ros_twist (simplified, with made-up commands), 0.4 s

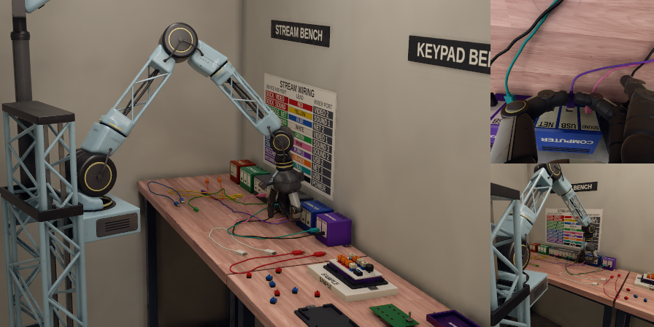R 690 -222 49, 12 -4 -99, 23 97 -1, 8, tips 0 -18 159, 30 94 176, 0 13 161, -30 94 176. Base. Camera -899 -2158 818, 57 79 -23, 81 -58 1

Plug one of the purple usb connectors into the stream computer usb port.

twist: {linear: {x: 0.005, y: 0.000, z: 0.000}, angular: {x: -0.01, y: 0.10, z: 0.00}}
gripper: {position: 0.000}
thumb: {thumb_x: 0.000, thumb_y: 0.000, thumb_z: 0.000}
index: {index_x: 0.000, index_y: 0.000, index_z: 0.000}
middle: {middle_x: 0.000, middle_y: 0.000, middle_z: 0.000}
ring: {ring_x: 0.000, ring_y: 0.000, ring_z: 0.000}
cmd_vel: {linear: {x: 0.000, y: 0.000}, angular: {z: 0.000}}
